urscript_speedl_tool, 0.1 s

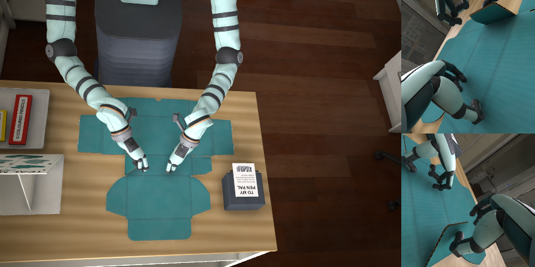R 23 1170 418, 7 96 -26, 66 -24 -71, 26, tips 18 13 90, 13 66 91, 5 37 62. L 147 1220 449, 0 100 -1, 44 1 90, 25, tips 15 -14 91, 13 -66 92, 5 -37 62. Base. Camera 1221, 18 89 42, 98 -19 0

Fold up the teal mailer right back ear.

speedl(in_tool([0.063, 0.025, 0.064, 0.01, -0.08, 0.26]), a=5) # right
rq_move(170) # right
set_thumb([0.000, 0.000, 0.000]) # right
set_index([0.000, 0.000, 0.000]) # right
set_middle([0.000, 0.000, 0.000]) # right
speedl(in_tool([-0.002, 0.002, -0.004, 0.00, 0.00, 0.00]), a=5) # left
rq_move(152) # left
set_thumb([0.000, 0.000, 0.000]) # left
set_index([0.000, 0.000, 0.000]) # left
set_middle([0.000, 0.000, 0.000]) # left
set_base([0.000, 0.000, 0.00])
